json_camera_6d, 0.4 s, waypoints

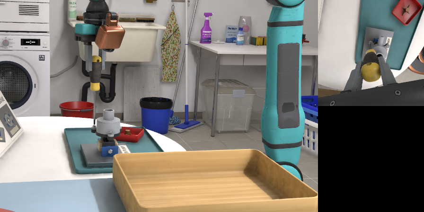R -183 -115 1525, -4 97 22, 80 -10 60, 31. Camera 1217, 5 -97 -22
{"arm": {"position": [-0.183, -0.115, 1.525], "rotation": [-0.604, -0.201, 0.772, 0.796, -0.101, 0.597], "gripper": 0.031}}

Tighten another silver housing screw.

{"arm": {"position": [-0.184, -0.108, 1.527], "rotation": [-0.585, -0.202, 0.786, 0.810, -0.099, 0.578], "gripper": 0.023}}
